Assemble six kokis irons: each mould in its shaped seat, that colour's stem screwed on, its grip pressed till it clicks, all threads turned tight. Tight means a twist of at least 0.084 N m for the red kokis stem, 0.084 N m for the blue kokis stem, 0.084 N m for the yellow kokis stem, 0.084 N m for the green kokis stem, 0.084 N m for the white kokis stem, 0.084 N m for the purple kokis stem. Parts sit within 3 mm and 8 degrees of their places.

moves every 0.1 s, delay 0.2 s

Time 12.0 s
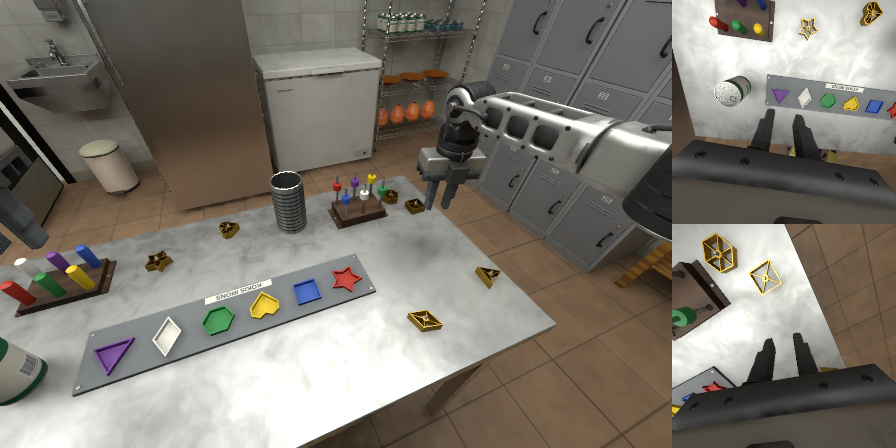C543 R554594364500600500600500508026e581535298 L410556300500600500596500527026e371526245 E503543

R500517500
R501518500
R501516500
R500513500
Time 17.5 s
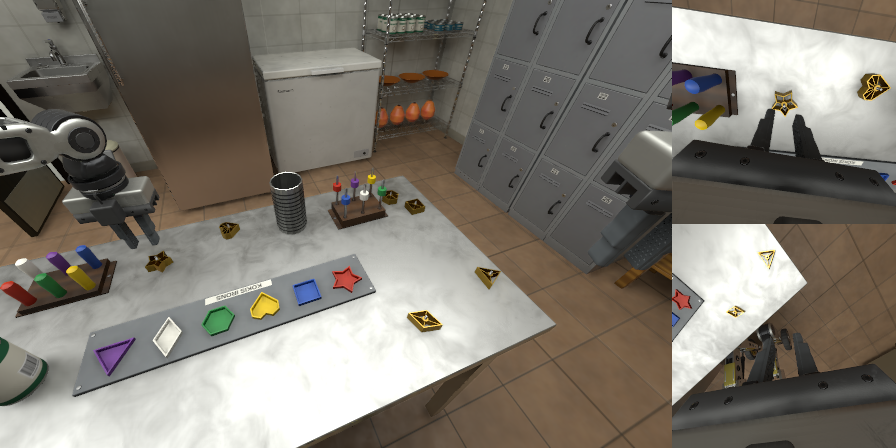C543 R574556294500600501599500488026e626524250 L407596338500600500596500527026e381525272 E503543

hold
R500500500
L500501500
L500507500
L500514500
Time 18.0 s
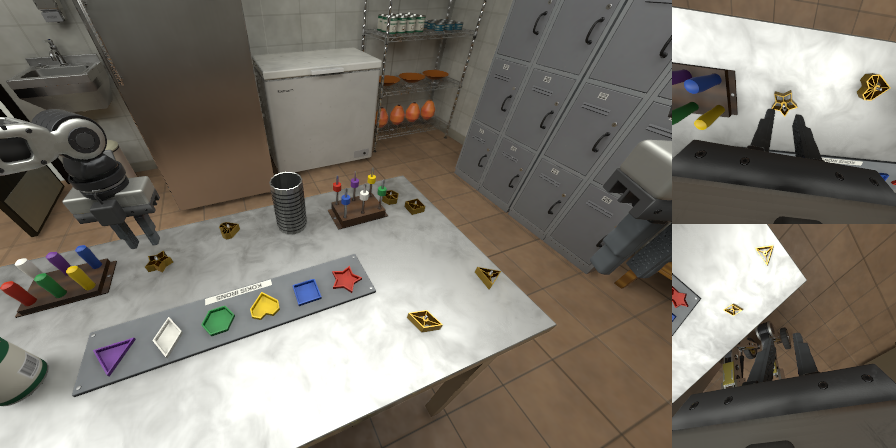C543 R574557293500600500599500488026e626524249 L407596337500600500596500527026e381525272 E503543

L500518500
L500518500
L500516500
L500512500
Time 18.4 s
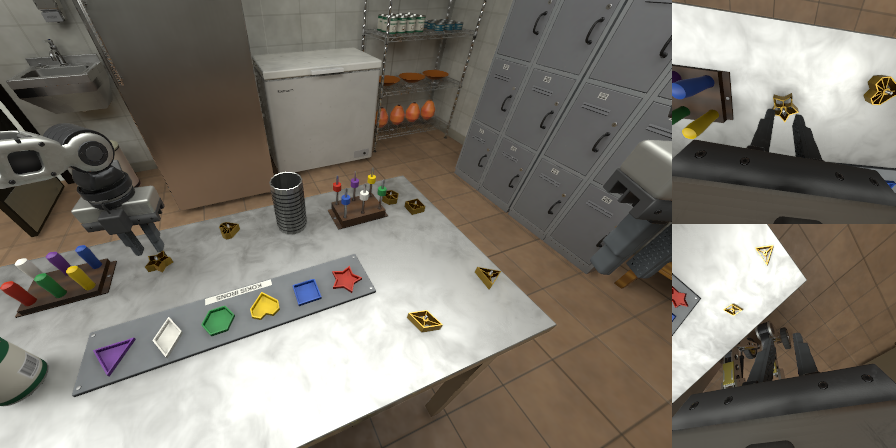C543 R574557293500600500599500488026e626524249 L407602337500600500596500527026e381527273 E503543

L500509500
L500506500
hold
hold
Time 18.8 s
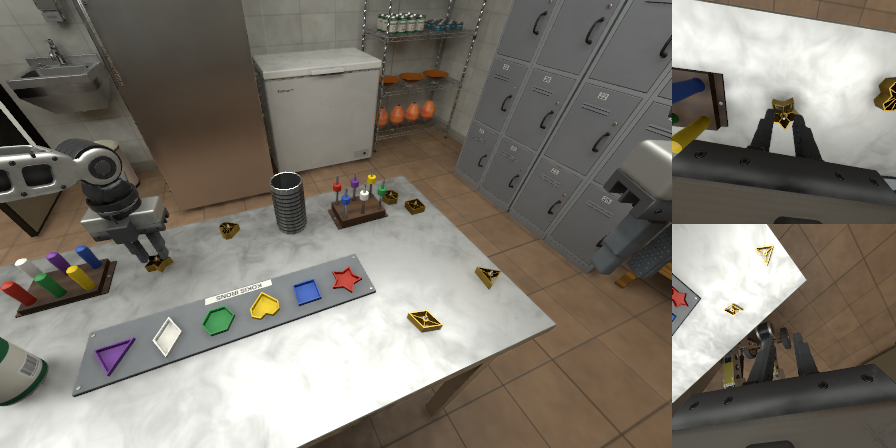C543 R574557293500600500599500488026e626524249 L407607338500600500596500527026e382529274 E503543

L500500500500500500474
hold
hold
hold
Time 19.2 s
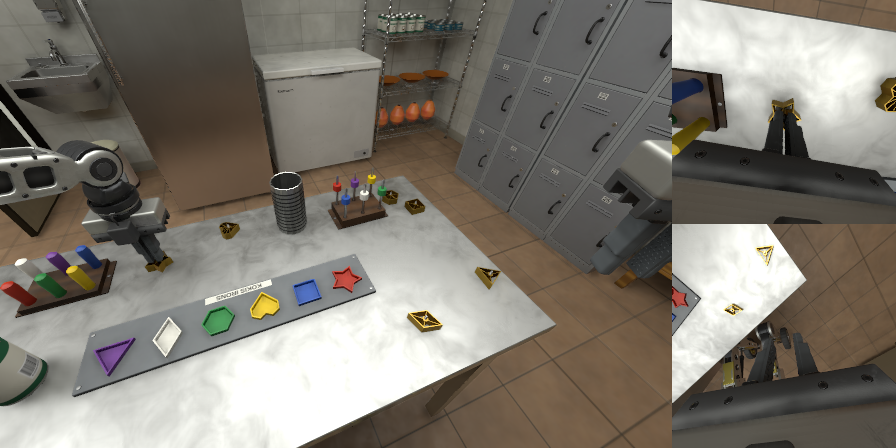C543 R574557293500600500599500488026e626524249 L407607337500600500596500527003e382529274 E503543

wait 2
L501491500
L504482500500501500500e499490497
L518477498500502500500
L533479496500503500500
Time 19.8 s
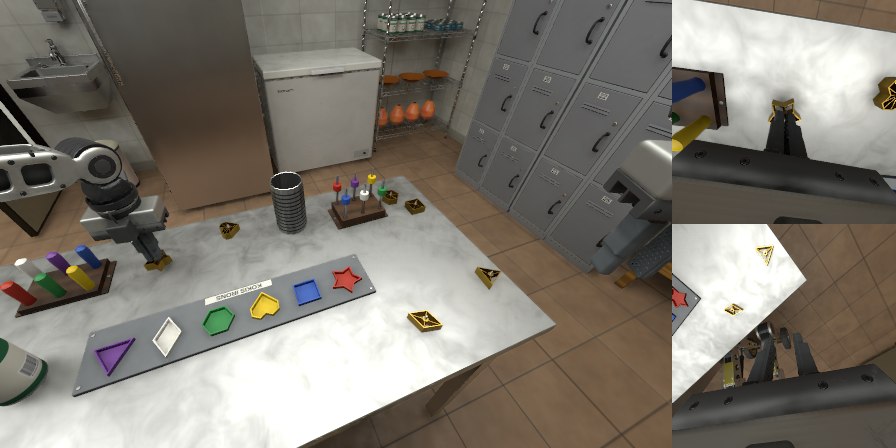C543 R574557293500600500599500488026e626524249 L407605337500600500596500527003e382529273 E503543

L545486495500503500500
L550494494499503500500
L553497494499503500500e517495521
L553498494500503499500e520492522
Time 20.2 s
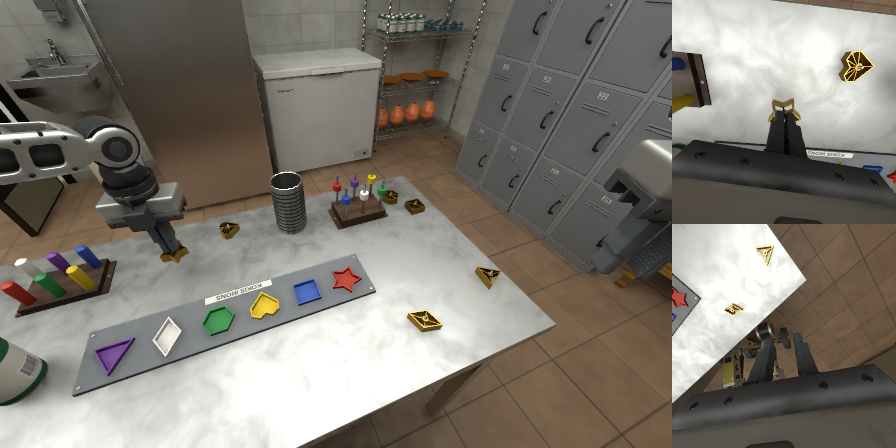C543 R574557293500600500599500488026e626524249 L422597336499600500597500523003e384525276 E503543

L553497494
L553497494500502500500
L553497494500503500500
L553497494500503500500
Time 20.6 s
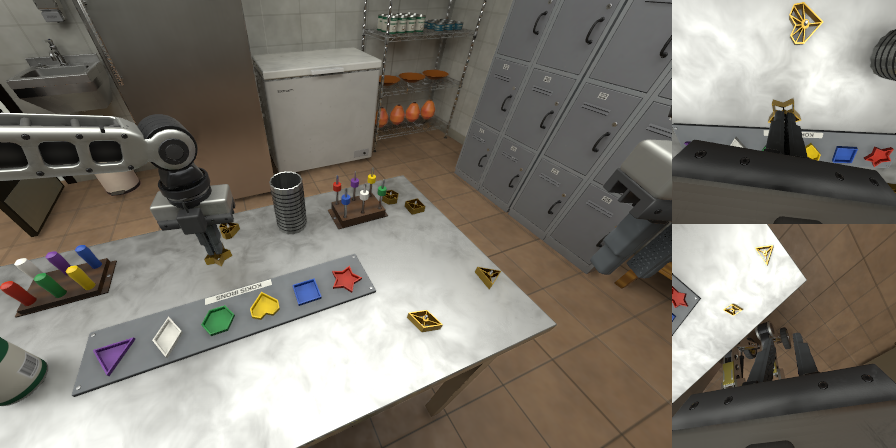C543 R574557293500600500599500488026e626524249 L445596333500600500598500519003e392522285 E503543

L553497494500503499500e533496522
L553497494500503499500e536496521
L553497494500503500500e537498519
L553497494500502500500e542498518
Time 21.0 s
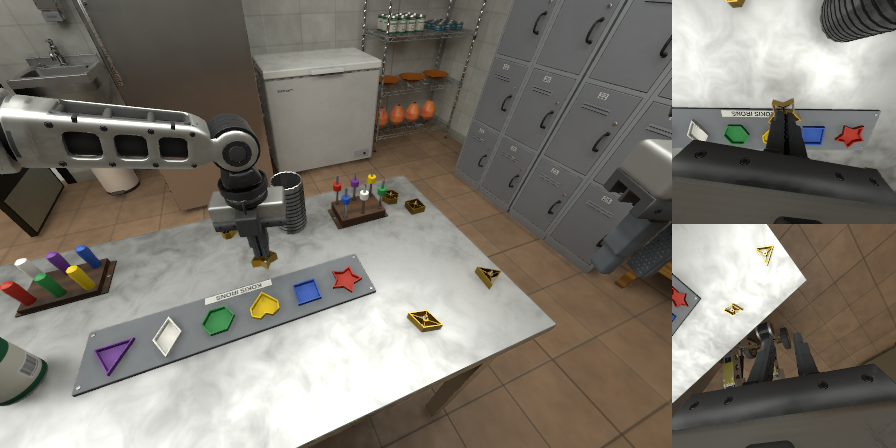C543 R574557293500600500599500488026e626524249 L468595331500600500599500515003e405521296 E503543

L552497494500502500500
L550497494500503499500
L544500495500503499500
L536502496500503500500
